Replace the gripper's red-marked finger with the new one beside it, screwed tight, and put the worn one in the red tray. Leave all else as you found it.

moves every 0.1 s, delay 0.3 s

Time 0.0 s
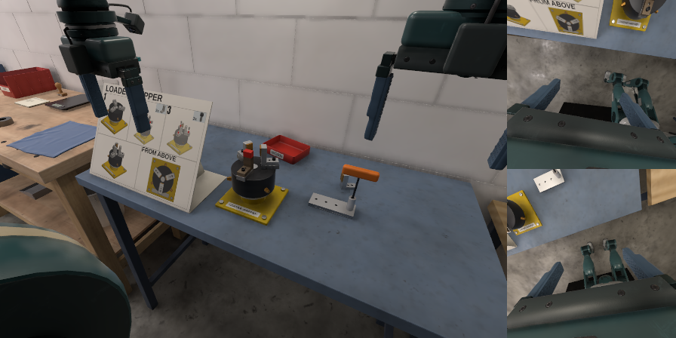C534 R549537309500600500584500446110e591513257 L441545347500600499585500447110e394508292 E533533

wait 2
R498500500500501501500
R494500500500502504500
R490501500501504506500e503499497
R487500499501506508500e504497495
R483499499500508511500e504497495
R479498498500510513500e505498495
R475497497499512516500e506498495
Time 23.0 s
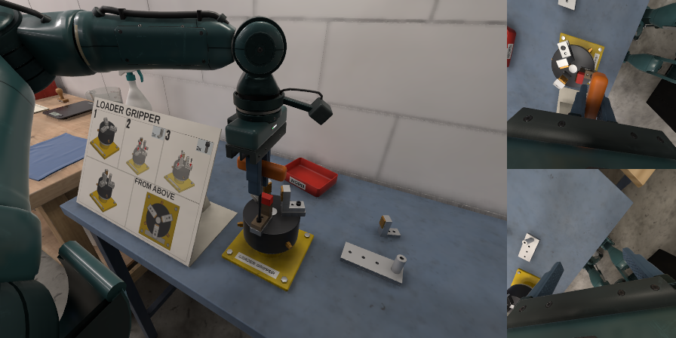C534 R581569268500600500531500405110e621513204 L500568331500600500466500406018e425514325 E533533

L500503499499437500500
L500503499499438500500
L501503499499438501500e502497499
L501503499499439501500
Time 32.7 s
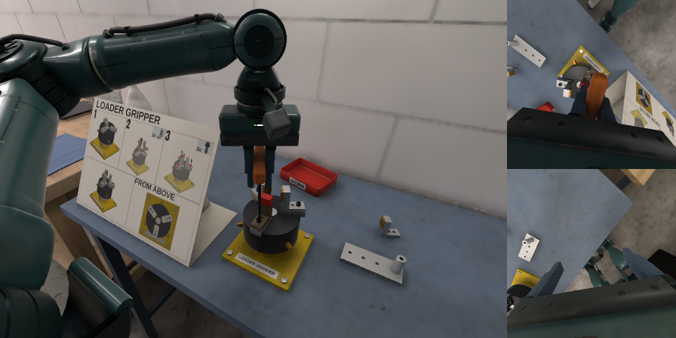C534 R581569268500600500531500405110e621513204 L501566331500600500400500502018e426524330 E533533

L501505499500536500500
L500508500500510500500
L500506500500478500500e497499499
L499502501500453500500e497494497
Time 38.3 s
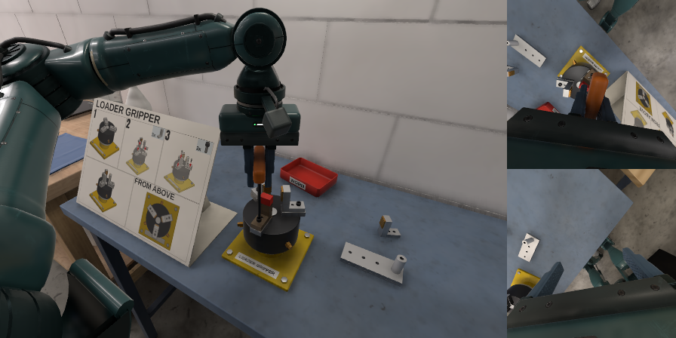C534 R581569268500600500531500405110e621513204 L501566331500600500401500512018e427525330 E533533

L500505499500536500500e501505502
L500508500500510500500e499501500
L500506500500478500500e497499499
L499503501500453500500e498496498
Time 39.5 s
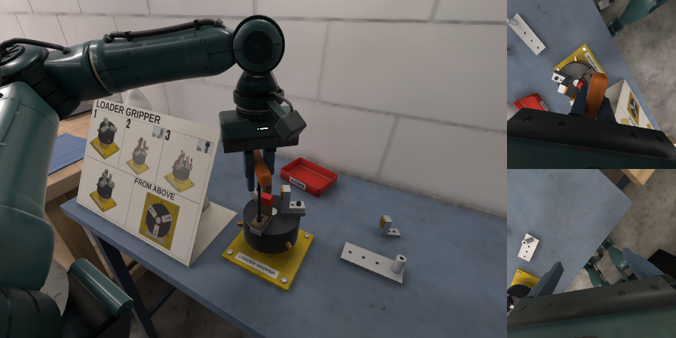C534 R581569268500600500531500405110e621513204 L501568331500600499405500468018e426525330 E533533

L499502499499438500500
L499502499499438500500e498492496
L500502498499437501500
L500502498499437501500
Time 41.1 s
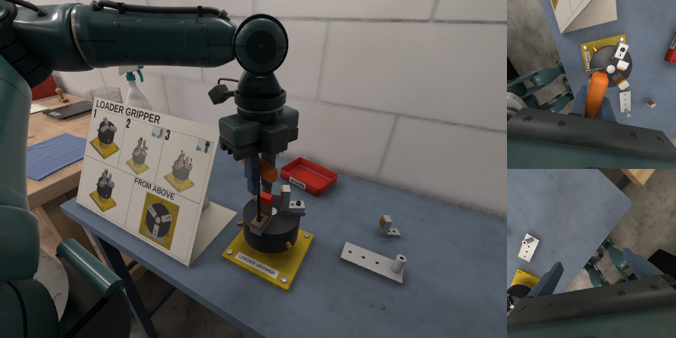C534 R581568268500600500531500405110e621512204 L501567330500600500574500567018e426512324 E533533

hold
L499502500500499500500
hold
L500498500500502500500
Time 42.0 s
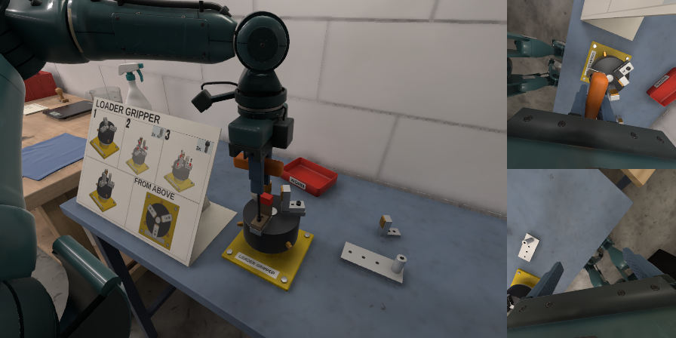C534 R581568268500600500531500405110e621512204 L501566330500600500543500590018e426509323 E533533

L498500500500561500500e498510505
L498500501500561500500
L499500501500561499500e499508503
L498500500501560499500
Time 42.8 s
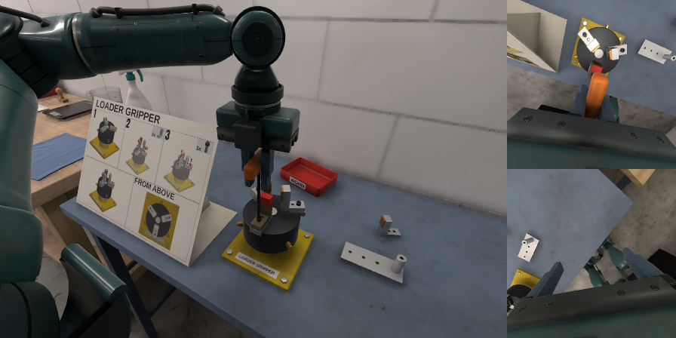C534 R581569268500600500531500405110e621512204 L500565330500600499587499451018e425516326 E533533

L500500502500560500500e500505502
L500500502500561500500
L501499501501561499500
L501500501501561499500e502507503
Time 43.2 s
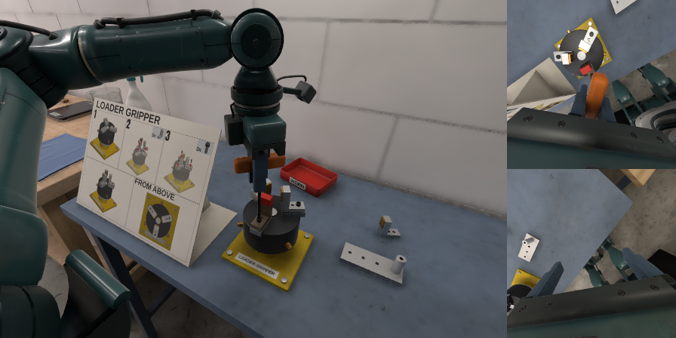C534 R581569268500600500531500405110e621513204 L500566331500600500518500402018e425520328 E533533

L502500501501560499500
L502500501501560500500
L502500501501561500500e503505503
L502500500500561500500
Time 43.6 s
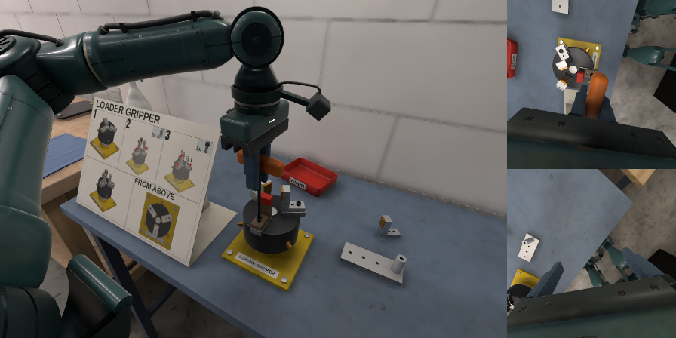C534 R581569268500600500531500405110e621513204 L500566331500600499435500424018e426523329 E533533

L502500500500561499500e502504502
L501500499500561499500
L501499499501561499500
L501501499501557500500e502505502
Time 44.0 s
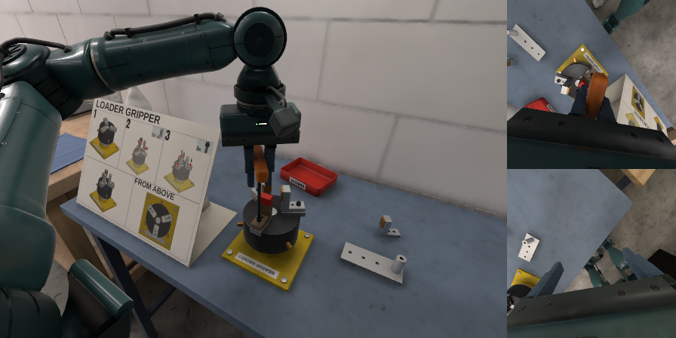C534 R581569268500600500531500405110e621513204 L501566331500600500400500501018e427525330 E533533

L501505499500537500500
L501508500500510500500
L500506501500477500500
L499503501500453500500
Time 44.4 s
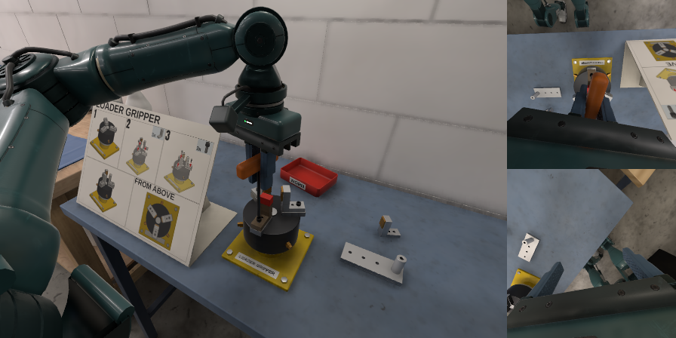C534 R581569268500600500531500405110e621513204 L501566331500600500436500577018e428527331 E533533

L498503501499441500500e497494497
L498502501499439501500
L498502501499438501500
L498502500499438501500e496494497
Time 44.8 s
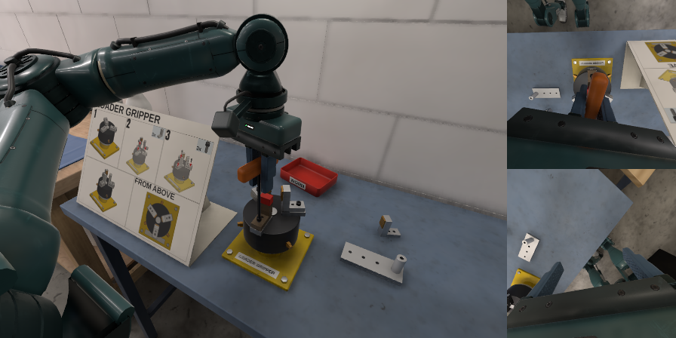C534 R581568268500600500531500405110e621512204 L502567331500600500421500562018e428528331 E533533

L498502500500437501500
L498502499500438501500
L498502499499438501500e497495497
L498502499499438500500
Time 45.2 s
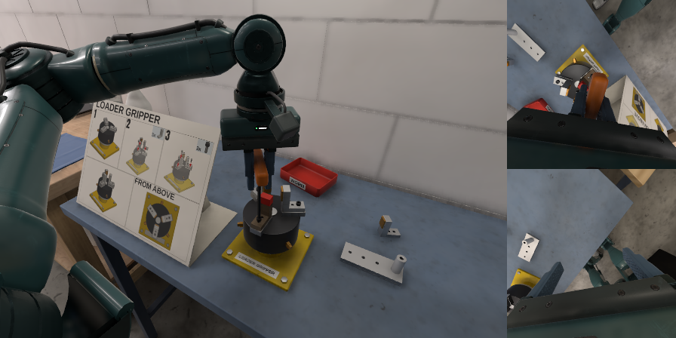C534 R581569268500600500531500405110e621513204 L501567332500600499402500479018e426525330 E533533

L499502498499438500500
L499502498499437501500e498492497
L500502498499437501500
L500502498499437501500
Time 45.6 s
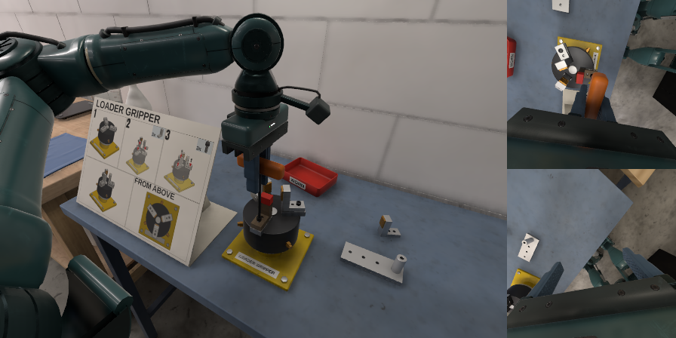C534 R581568268500600500531500405110e621512204 L500567331500600499455500411018e425523329 E533533

L500502499499438500500e500494497
L500502499499438500500
L501502499499438501500e500490496
L501502499499437501500
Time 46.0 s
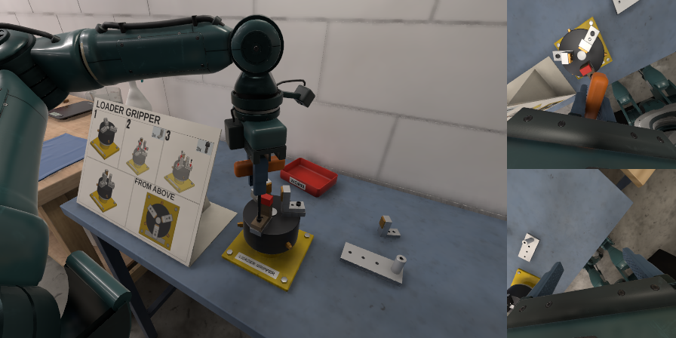C534 R581569268500600500531500405110e621513204 L500567330500600500531500405018e425520328 E533533

L501502500499437501500
L501502500499438501500e502491497
L501502500499438501500
L501503501500438501500
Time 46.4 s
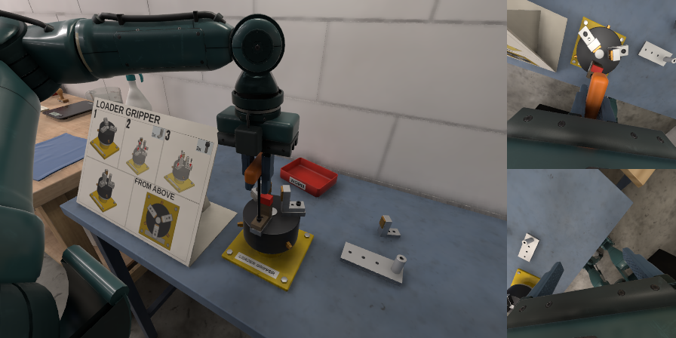C534 R581569268500600500531500405110e621513204 L500567330500600499593499463018e425517326 E533533

L501503501499437501500e502490495
L501502501499442501500
L500503501499462501500
hold
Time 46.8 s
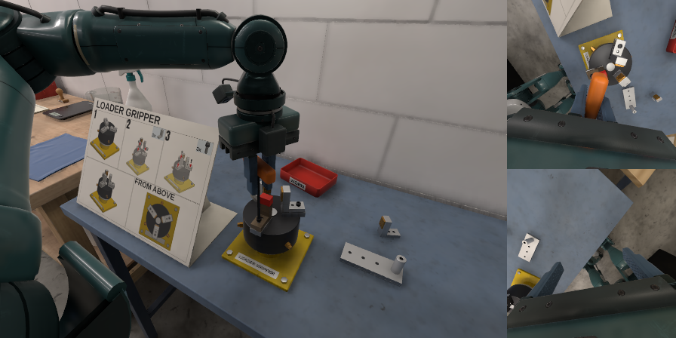C534 R581569268500600500531500405110e621513204 L501567330500600500581500559018e425513325 E533533

L499503500500497500500
hold
hold
L499498500500502501500
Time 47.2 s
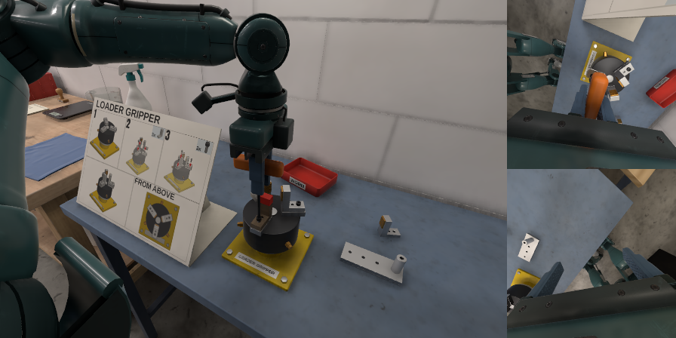C534 R581569268500600500531500405110e621513204 L501567330500600499538501592018e426510324 E533533

L499494500500508501500
L499494500500528500500
L499497499500548500500e499505503
L498500499500559500500
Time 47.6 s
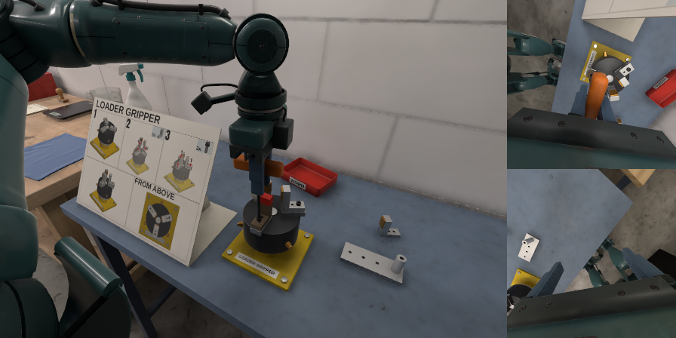C534 R581569268500600500531500405110e621513204 L501567330500600500539500592018e426510323 E533533

L498500499501561500500
L498500500501561499500e498509503
L498500500500560499500
L498499500500560500500
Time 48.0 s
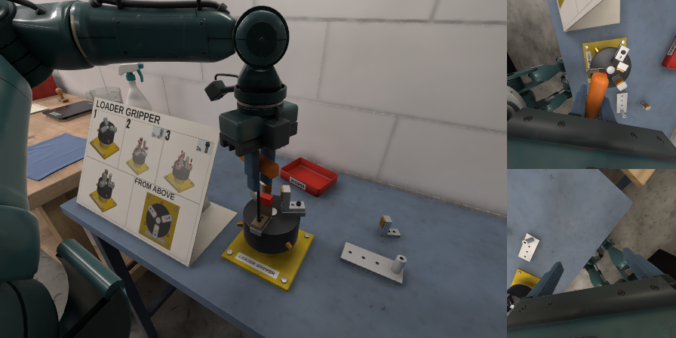C534 R581569268500600500531500405110e621512204 L501565330500600499577500564018e426512325 E533533

L498500501501561500500e500508504
L499500502501561500500
L499500501501561499500e500506502
L500500502500561499500
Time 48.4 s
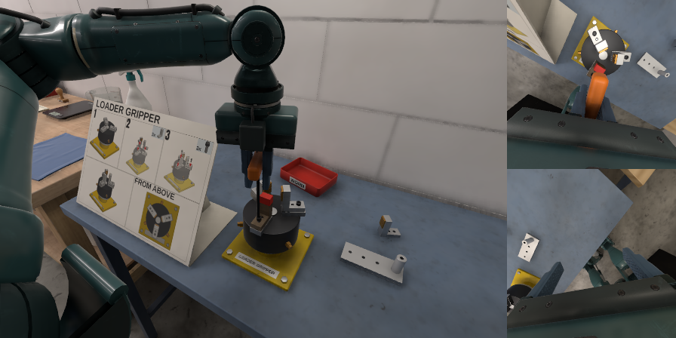C534 R581569268500600500531500405110e621512204 L500565330500600499596500471018e425517326 E533533

L500500502501561500500
L500500502501561500500e502506503
L500500502501561500500
L501500502500561499500
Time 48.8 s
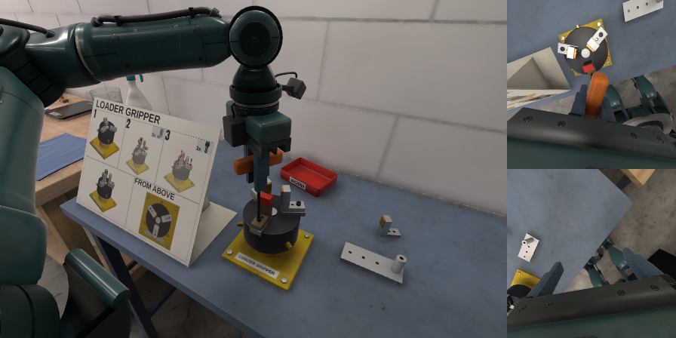C534 R581569268500600500531500405110e621513204 L500565330500600499538499408018e425520327 E533533

L502500502500560499500e502506503
L502500501501561500500
L502500501501561500500
L502500500501560499500e502505502
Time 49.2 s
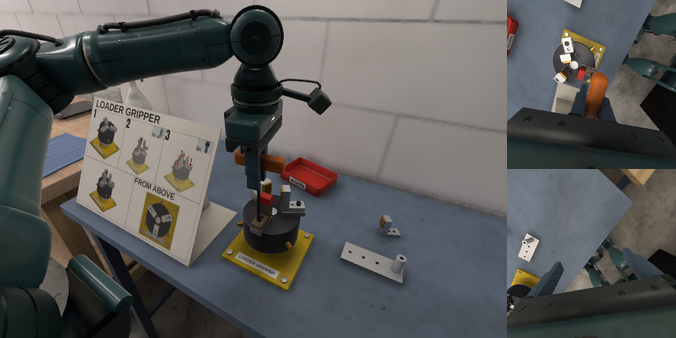C534 R581569268500600500531500405110e621512204 L500565331500600499453499412018e425523329 E533533

L502500500500561499500
L502500499501561499500
L502500499501561500500e504505503
L502500499501561500500
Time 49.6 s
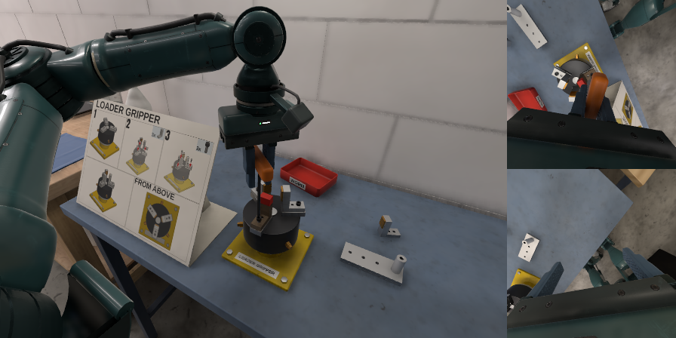C534 R581569268500600500531500405110e621513204 L501565332500600499402500480018e427525330 E533533

L501500499500556500500e502504502
L501505499500536499500
L500508500500511499500
L499506501500479500500
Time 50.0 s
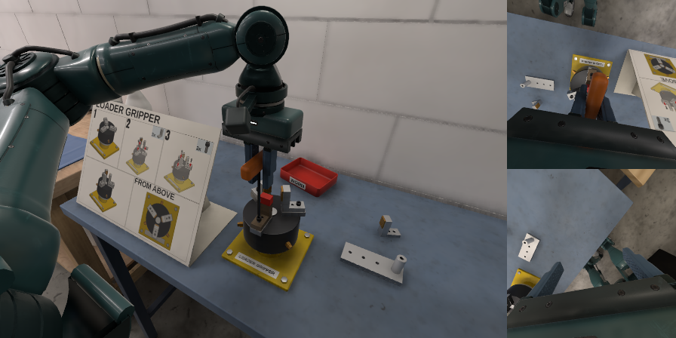C534 R581569268500600500531500405110e621512204 L502565331500600500422500562018e428528331 E533533

L499502501500455501500e498495498
L499502501499443501500
L498502501499441501500
L498502501499440500500e496494497
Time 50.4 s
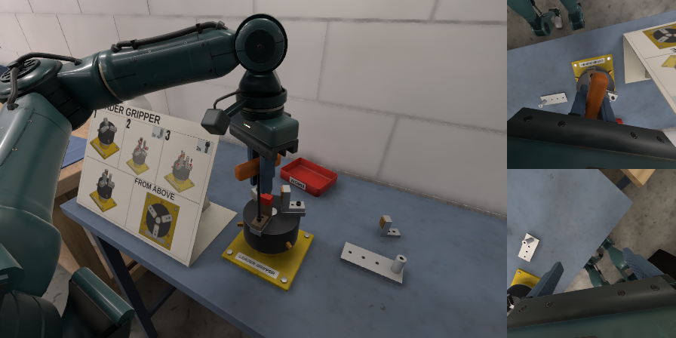C534 R581569268500600500531500405110e621513204 L502567331501600500436501577018e428529332 E533533

L498502500499440500500
L498502500499440501500
L498502499499440501500e498496498
L498502499499439501500
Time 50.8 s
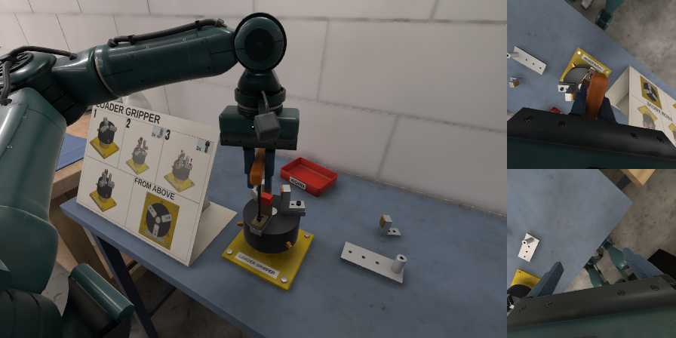C534 R581568268500600500531500405110e621512204 L501567332500600499400500505018e427527331 E533533

L498502499500440501500e497493497
L498502499499440501500
L499502498499440500500
L499502498499439500500e497493496
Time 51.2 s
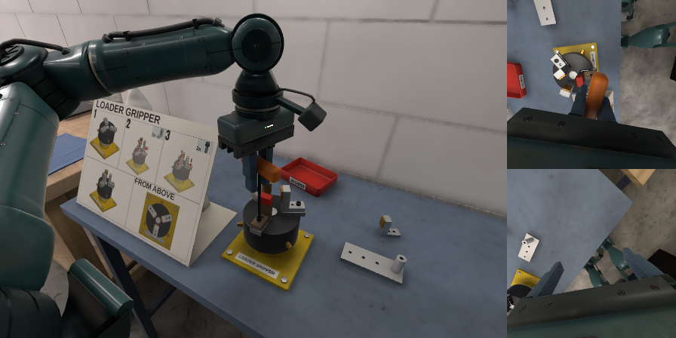C534 R581569268500600500531500405110e621513204 L500567331500600499423500436018e426525330 E533533

L500502498499439501500
L500502498499440501500
L500502499499440501500e500493497
L500502499499440501500
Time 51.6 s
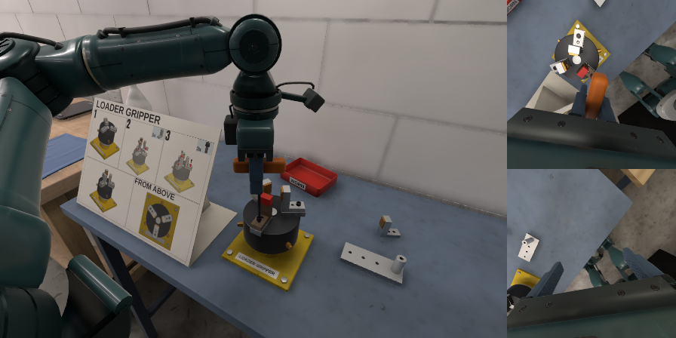C534 R581569268500600500531500405110e621513204 L500567331501600499509499400018e425522328 E533533

L501502499499440501500
L501502499500440501500e501491497
L501502499499440501500
L501502500499439501500
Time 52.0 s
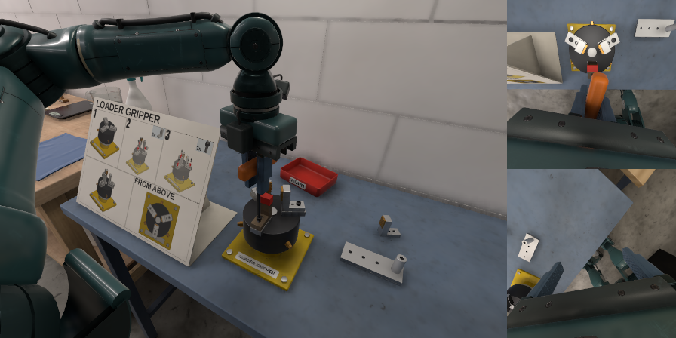C534 R581568268500600500531500405110e621512204 L500567330500600499581499441018e425519327 E533533

L501502501499440501500e502491497
L501502501499440501500
L501502501499444501500
L500502501500464501500e502493497
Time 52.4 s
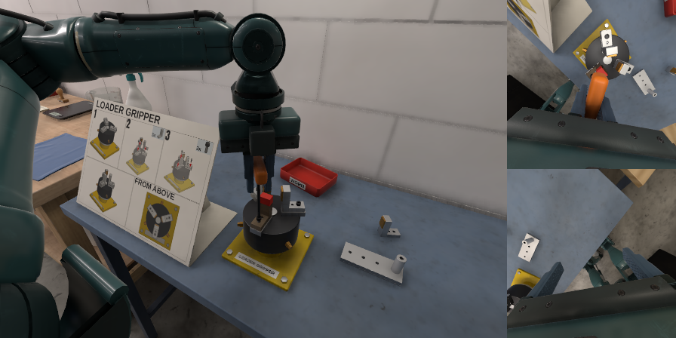C534 R581569268500600500531500405110e621512204 L501567330500600499597500523018e425516326 E533533

L500502500500485501500
hold
L499502500
hold
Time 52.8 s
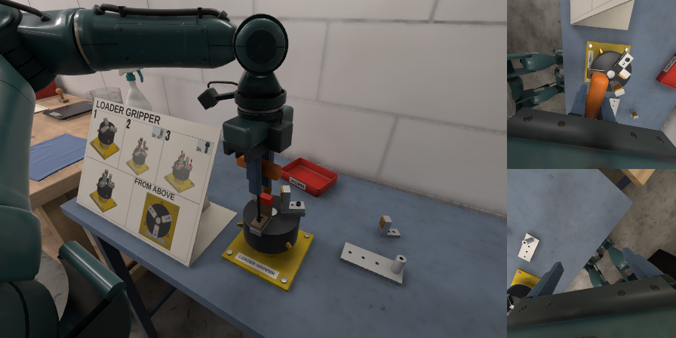C534 R581569268500600500531500405110e621513204 L501567330500600499559500581018e426513325 E533533

hold
hold
R500500500500500500460 L499497500
R500500500500500500460 L499491500
R500500500500500500460 L499482500500500500500
